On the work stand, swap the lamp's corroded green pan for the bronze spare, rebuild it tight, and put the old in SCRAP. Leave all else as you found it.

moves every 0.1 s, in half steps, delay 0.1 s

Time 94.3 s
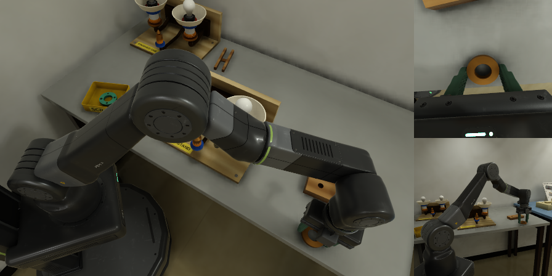C556 R570660288500600500585500448057e487563312

R500398502
R500388502
R498390502
R498390502
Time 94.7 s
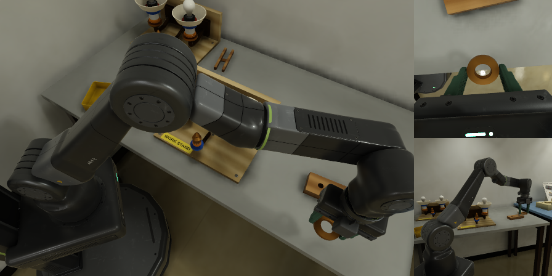C556 R570637288500600500585500448057e482558312

R495390503
R484396515
R471406530
R452428551
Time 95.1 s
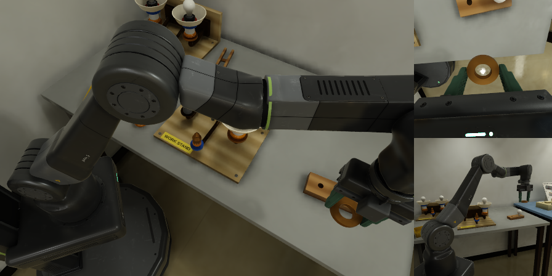C556 R569617290500600500585500448057e479555313

R436454568
R425478578
R425494580
R424498582
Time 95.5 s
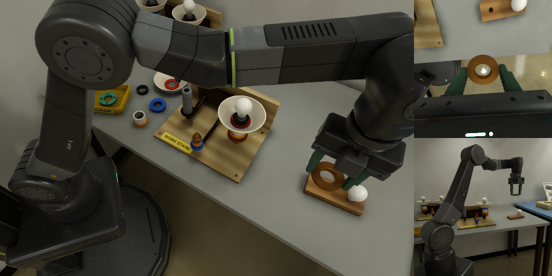C556 R556606303500600499585500448057e465544319

R422498581
R423498579
R425498580502500500500
R425498580
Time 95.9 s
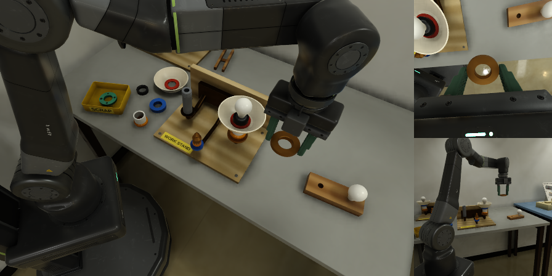C556 R539606321500600499585500448057e447536324

R423498579
R423498579
R425498580
R425498580
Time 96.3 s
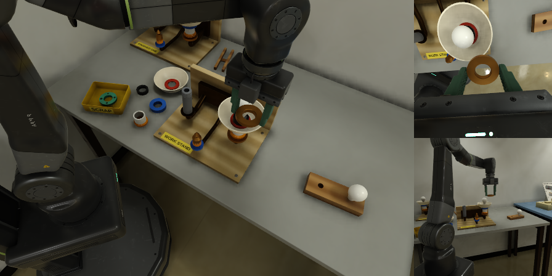C556 R523606339500600500585500448057e432531326

R425498580
R425498578
R425500578
R425504578
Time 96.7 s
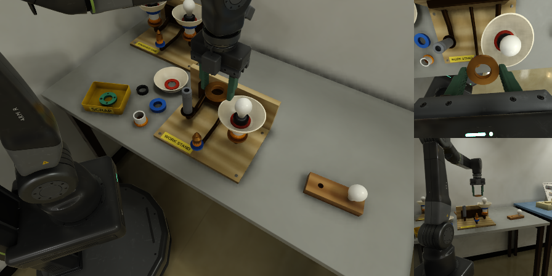C556 R504606359500600499585499448057e419529325

R430514575
R443542561
R459568544
R478568524
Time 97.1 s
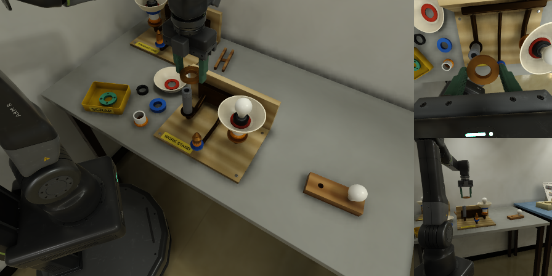C556 R490613373500600499585500448057e416529326

R492552507
R500526498
R500506498
hold
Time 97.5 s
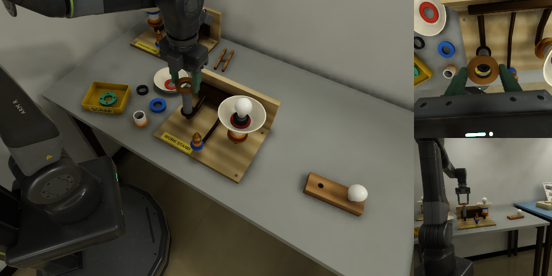C556 R488622375500600500585500448057e417529327

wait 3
R500500498
R503502497
hold
hold
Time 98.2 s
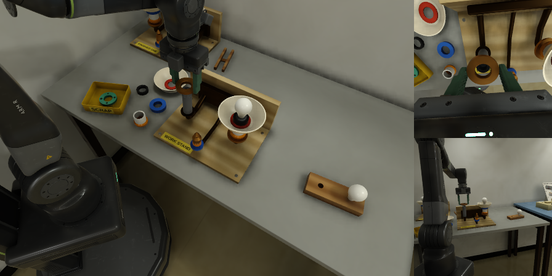C556 R489622375500600500585500448057e417529328

R498498500
hold
R498504500
R498514500
R498526500
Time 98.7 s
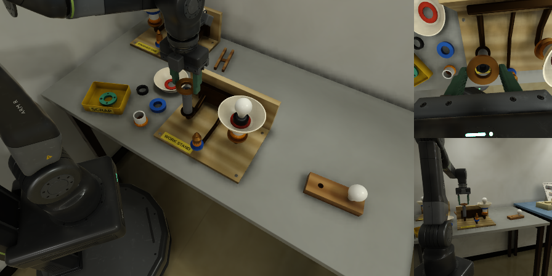C556 R489623375500600500585500448057e418529328

R500536500
R500546500
R498556498
R498560498
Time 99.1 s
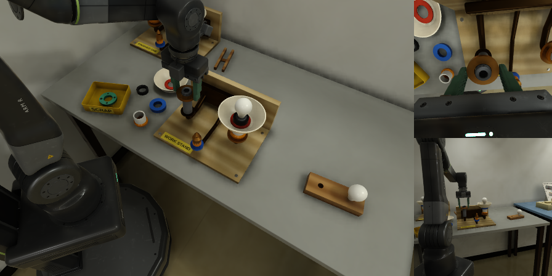C556 R489631375500600500585500448057e420529330

R500558500
R500548500
R498534498
R498518498500500500520
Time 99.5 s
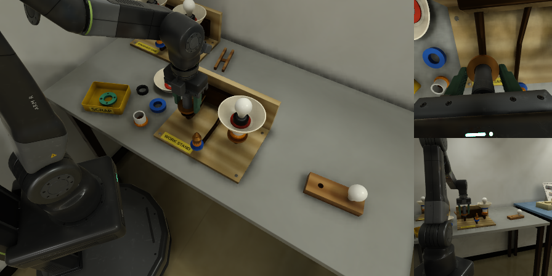C556 R489644375500600500585500448057e425531335

hold
hold
hold
hold
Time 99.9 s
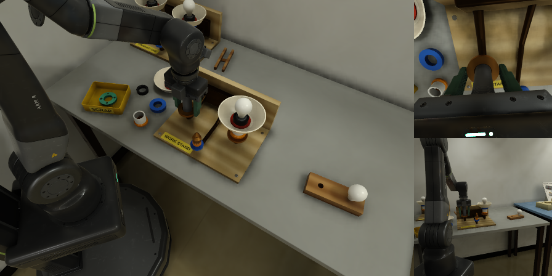C556 R489646375500600500585500448057e426531336

R500500500
hold
hold
hold
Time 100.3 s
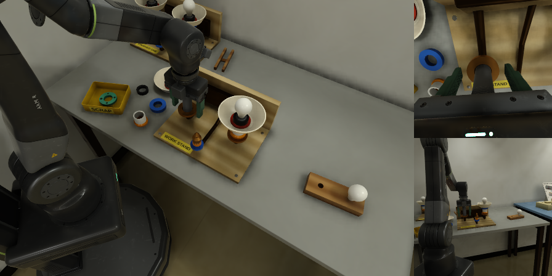C556 R489646375500600500585500448077e426531336

R498476498
R498448500
R496422499
R492410500500500500486
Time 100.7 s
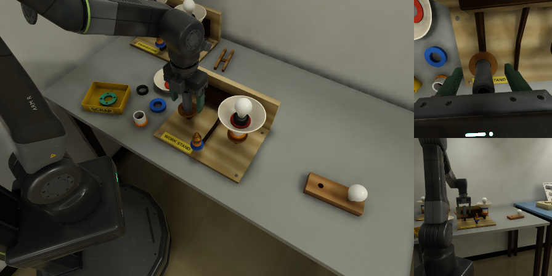C556 R488636375500600500585500448077e422530332

R471408500
R451418501
R426444502
R409470504
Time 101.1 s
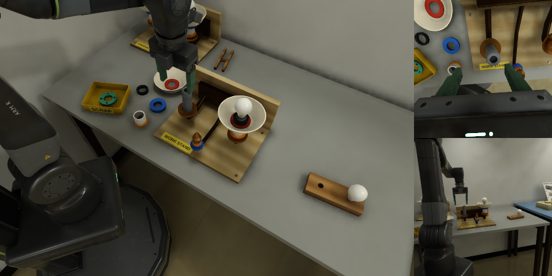C556 R478619376500600500585500448063e410528321

R401492504
R401510504
R411536503
R428560502
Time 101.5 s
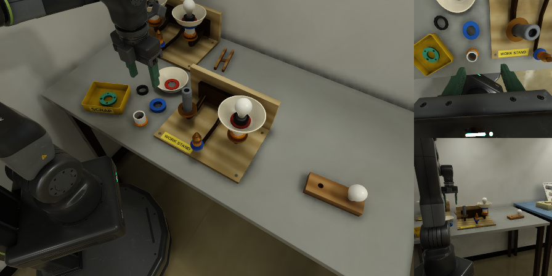C556 R457621376501600500585499448063e403529309

R452582504
R477596501
R492598500502502500500
R498592500
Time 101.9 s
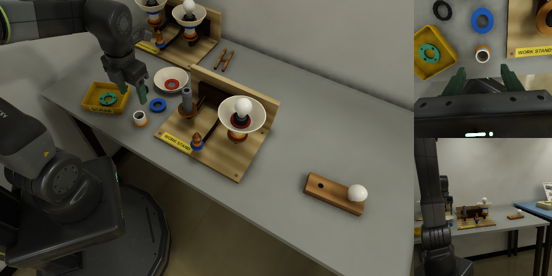C556 R450641377500600500585500447063e407528315

R500572500
R500548498
R500524498
hold
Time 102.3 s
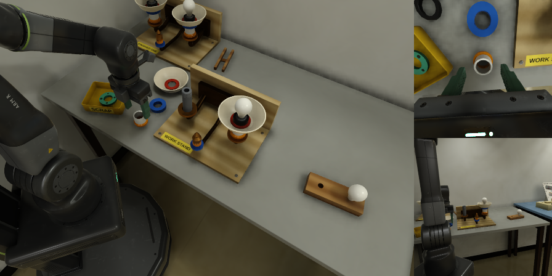C556 R450652377500600500585500447063e410528324

hold
R500498500
R500502500
R500516500
R500532500
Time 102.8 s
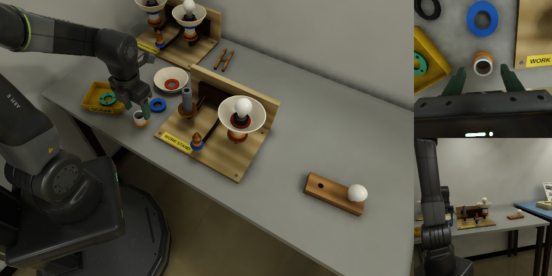C556 R450653377500600500585500447063e411528325

R500540500
R500540498
R500532498
R500522498500500500477
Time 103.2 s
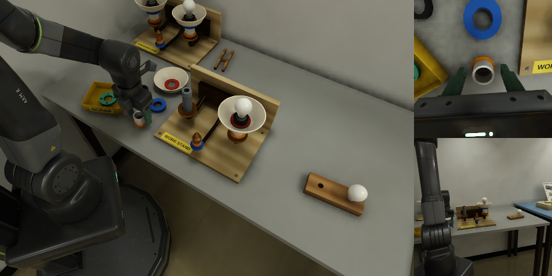C556 R450661377500600500585500447063e414529333

R500512498
R500502500500498500500
hold
hold
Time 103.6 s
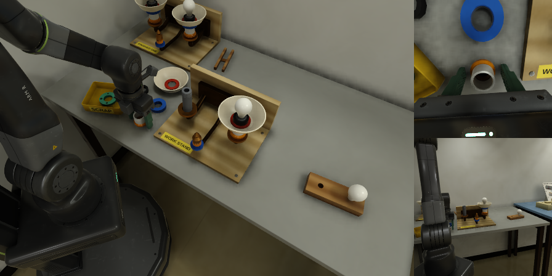C556 R450664377500600500585500448055e415530336

hold
hold
R500500500500500500494
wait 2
R500478498
R500456498
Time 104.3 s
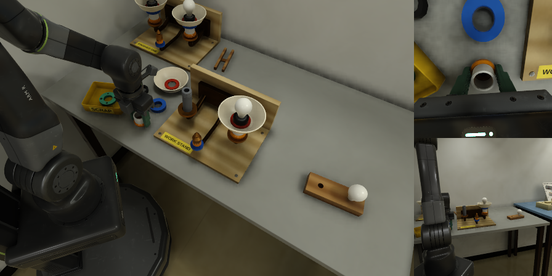C556 R450664377500600500585500448044e415530336

R498442498
R500436500
R500432500
R500432500
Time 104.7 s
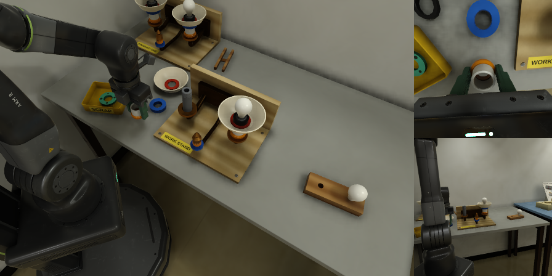C556 R450650377500600500585500448044e409528321

R502430498
R509430498
R523428499
R539428499
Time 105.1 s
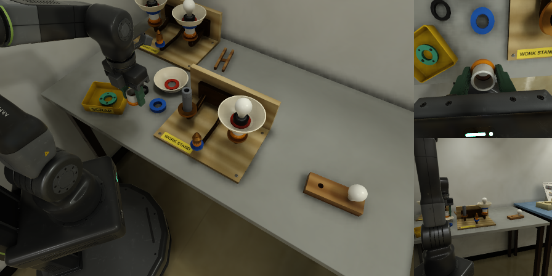C556 R451636377500600500585500448044e406528313

R562440497
R583456496
R593474496
R594484494
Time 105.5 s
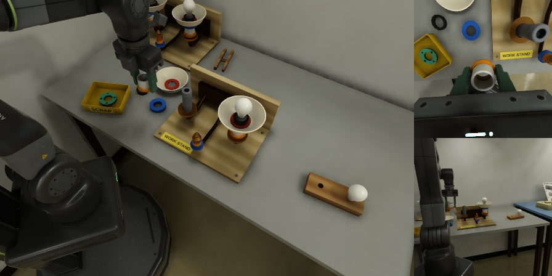C556 R466622376500600500585501448044e407528317

R594490494
R587492495
R562504497500502498500
R533516497
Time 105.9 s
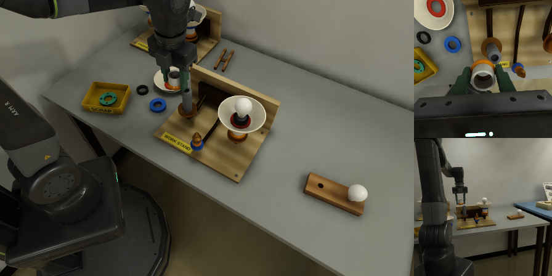C556 R486620375500600500585500448044e416529326

R513514499
R502504498
hold
hold
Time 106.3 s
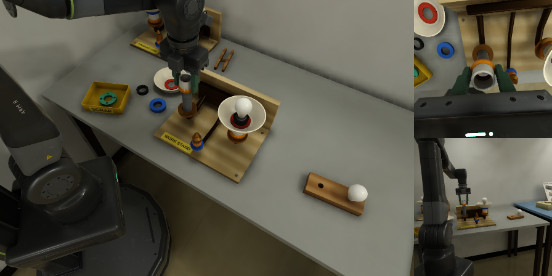C556 R489623375500600500585500447044e417529327

R500510500
R500520502
R500522502
R498522500
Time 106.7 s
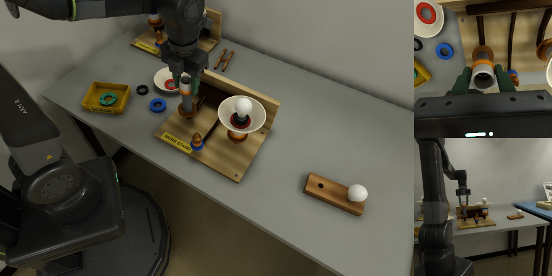C556 R489626375500600500585500447044e418529328

R498522498
R500524498
R500536500
R498546500
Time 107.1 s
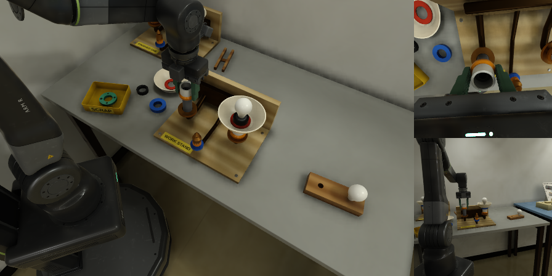C556 R489633375500600500585500447044e421530331

R498548500
R498546498
R500534498
R500522498500500500519
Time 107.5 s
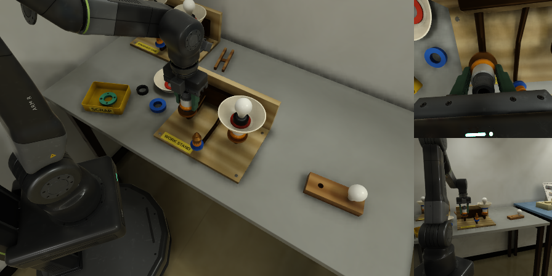C556 R489642375500600500585500447044e424530334

R500510500
R498502500
hold
hold
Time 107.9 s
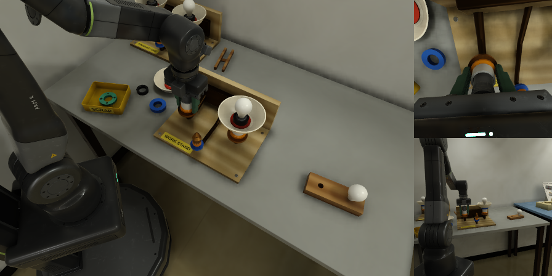C556 R489644375500600500585500447061e425531335

hold
hold
hold
R500474498
R500444500
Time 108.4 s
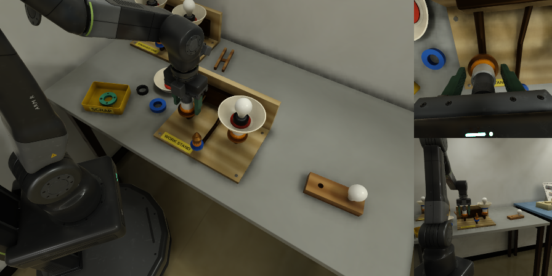C556 R489643375500600500585500447063e425531335

R498418502
R490406506500500500512
R469410518
R447426533
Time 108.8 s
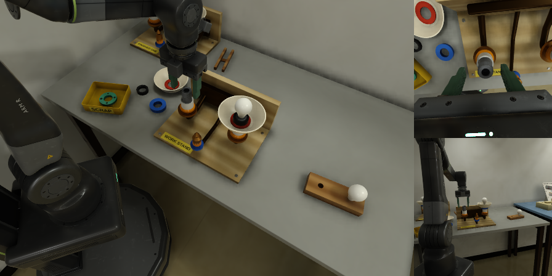C556 R486623377500600500585500447063e416529327

R428456547
R418490555
R420524554
R432554548
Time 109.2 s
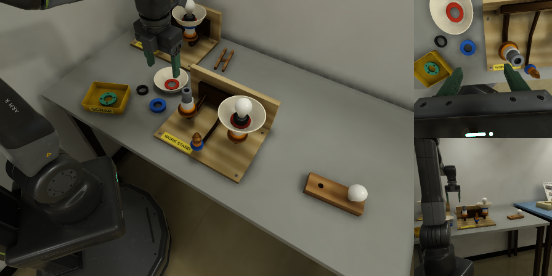C556 R469619389501600500585499447075e411528324

R454580531
R476598515
R491604504
R498600502
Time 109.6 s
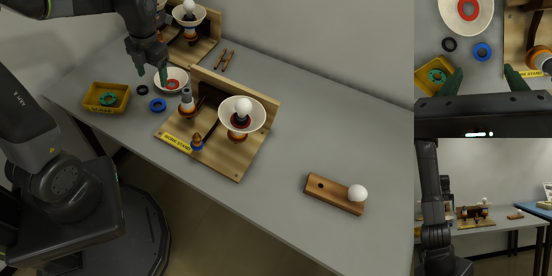C556 R462639393500600500585500447075e415529332

R500578498
R500552498
R500526498
hold
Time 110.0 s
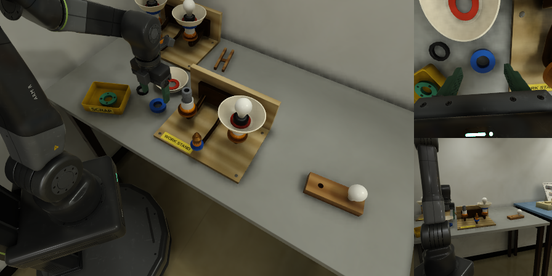C556 R462652393500600500585500447075e419531340

hold
hold
R498516498
R498534500
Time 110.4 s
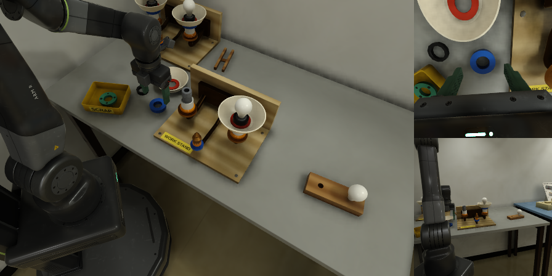C556 R462652393500600500585500447075e419531340

R500540500
R500540498
R498532498
R498522498500500500475
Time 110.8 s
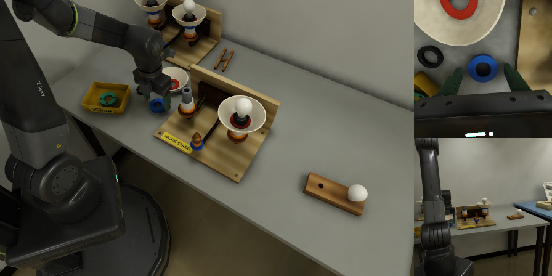C556 R462661393500600500585500447075e422533347

R500510498
R500502498500498500500
hold
hold
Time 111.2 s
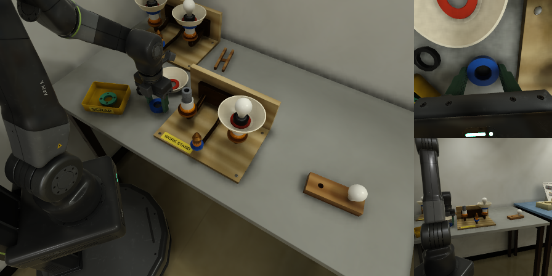C556 R462664393500600500585500448055e423534349

hold
R500500500500500500494
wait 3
R500474498
R500444498
R498418498
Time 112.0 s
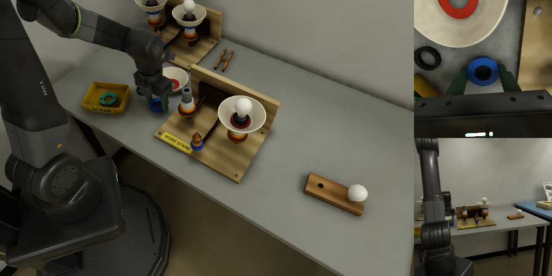C556 R462660393500600500585500448055e421532344

R500402498
R500394498
R505394495
R520402486
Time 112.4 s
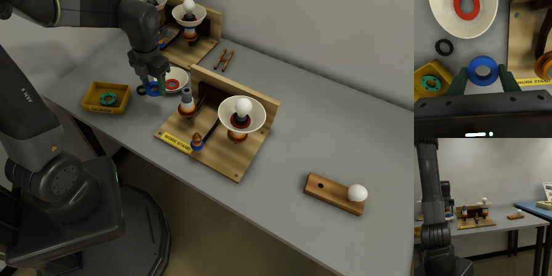C556 R462638393500600500585500448055e414529330

R539414474
R563438459
R578464446
R584482443
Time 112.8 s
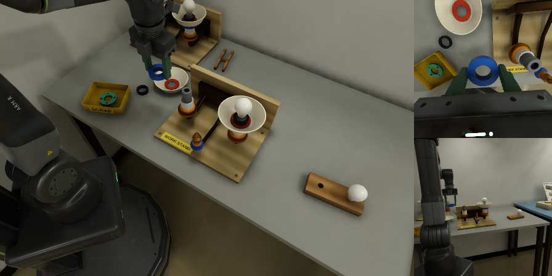C556 R473621386500600500585500448055e413528325

R582492445
R559508458
R534520477
R514516491
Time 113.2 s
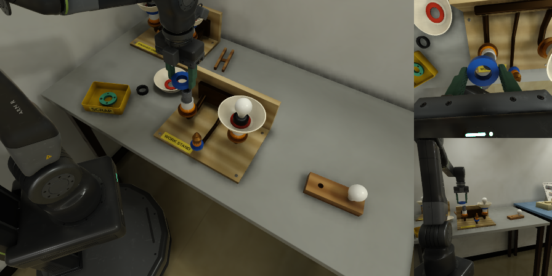C556 R488621376500600500585500448055e417529327

hold
R498500498
hold
R500502500
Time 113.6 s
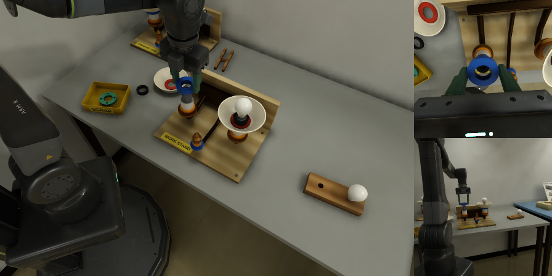C556 R489622375500600500585500448055e417529327

R500510500
R498516500
R498522498
R500526498
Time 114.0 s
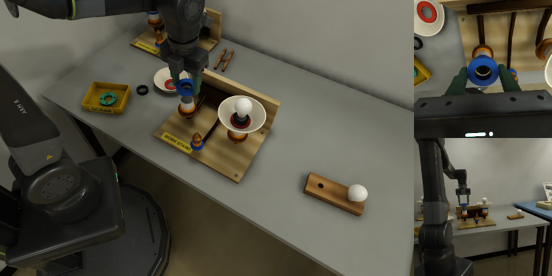C556 R489624375500600500585500448055e418529328

R500530500
R500534500
R498530500
R498520498500502500520
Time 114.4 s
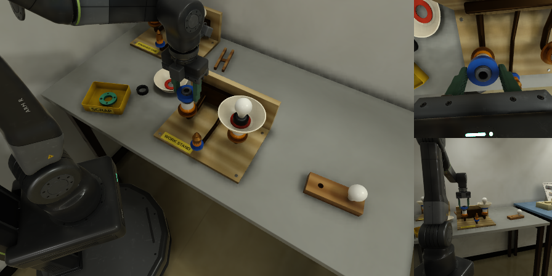C556 R489632375500600500585500448055e421530331

R500508498
hold
hold
R498500500
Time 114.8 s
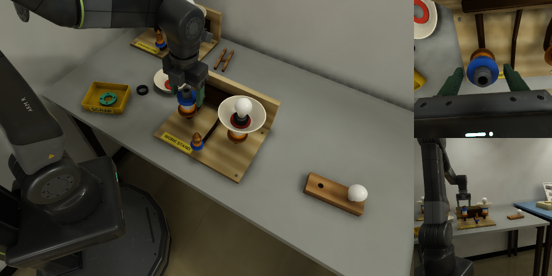C556 R489634375500600500585500447075e421530331

hold
hold
hold
R500474498
R500446500
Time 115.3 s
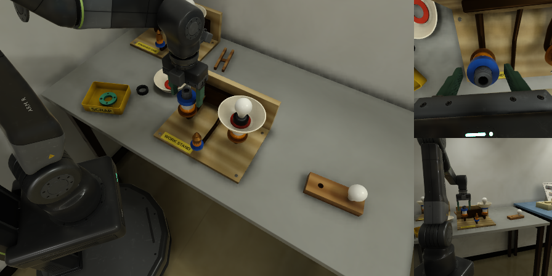C556 R489634375500600500585500447075e421530331

R497422503500500498500
R491418514498500498460
R475458539493500492460
R461510565491498486460
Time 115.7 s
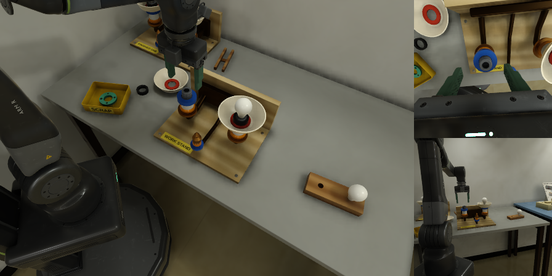C556 R486618379503600498585496447074e416529327

R454540576489498483460
R455548574489500483474
R455548574491500484500
R455548574491500484500
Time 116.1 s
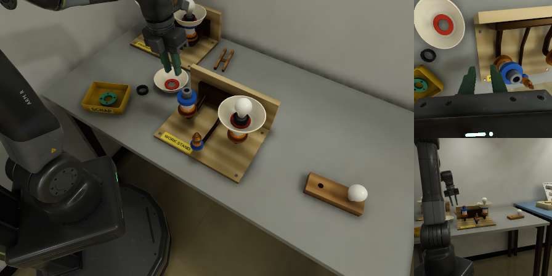C556 R476628396516598489584480449026e417530336

R455548574491500484500
R457548574491500484500
R457548574491500484500
R455546574491500486500
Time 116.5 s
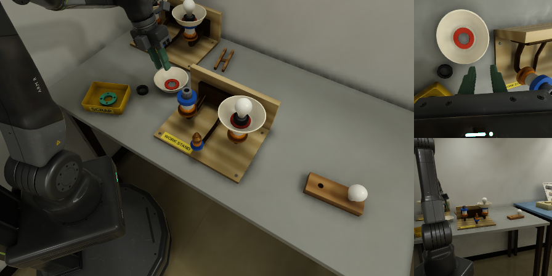C556 R466638413529594482580466451026e416534353

R456544570491500486500
R459542565493500486500
R468534552494500488500
R480522534495500493500
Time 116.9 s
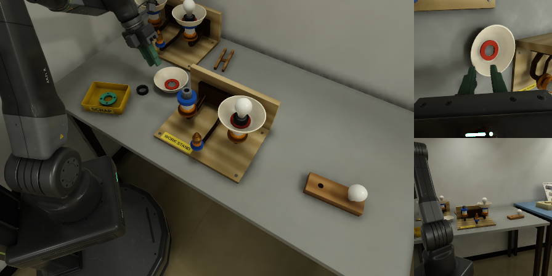C556 R457648428539589476575454453026e413542371

R490510516
hold
hold
hold
